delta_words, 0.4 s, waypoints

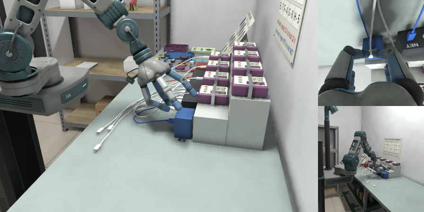R 35 379 793, 50 82 -29, 85 -41 32, 78, tips 0 -17 155, 17 0 157, 0 80 162, -91 0 159. Base. Camera 1276, 0 44 90, 100 1 0

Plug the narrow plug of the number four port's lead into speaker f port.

R left 19 up 52 away 7 tipaway 0 open 6t500522487i463500473m500522491r482500491 B500500500
